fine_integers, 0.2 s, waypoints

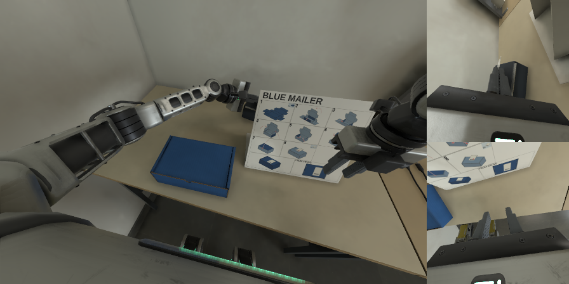R 330 -247 982, 0 0 -100, -1 -100 0, 34. L 636 -58 946, 44 -83 -35, -42 15 -89, 0. Base. Head 12 52. Camera 114 15 1293, 61 13 -78, 20 -98 0
33009,-24708,98163,-31370,147,44,3422,63620,-5814,94586,-9736,22993,-17280,19,0,0,0,2056,9012

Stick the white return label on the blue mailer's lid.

34456,-20996,98220,-31384,121,42,3422,61328,-2575,96711,-9844,22494,-17219,16,7,-2,0,2061,8983
